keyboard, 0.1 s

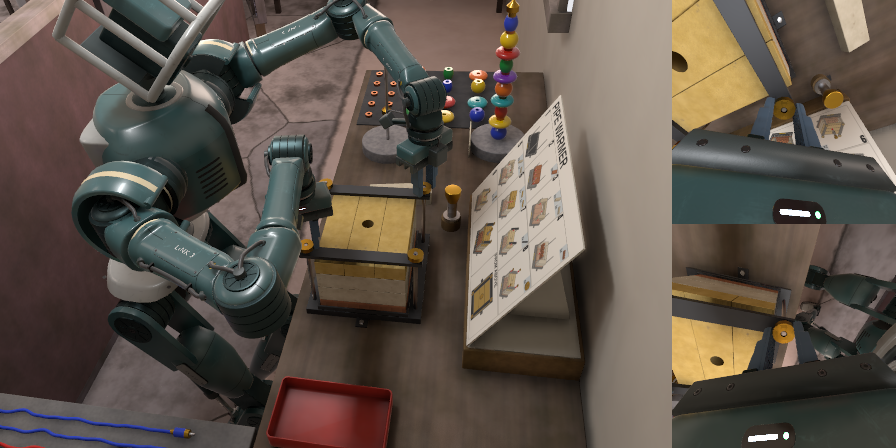R -126 794 816, 0 100 0, -97 0 -24, 27. L 112 794 962, 0 100 0, 76 0 65, 27. Base. Camera 955, -6 68 73, 100 9 0

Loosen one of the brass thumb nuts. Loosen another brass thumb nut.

R> q12 x9 L> a1 q12 x9
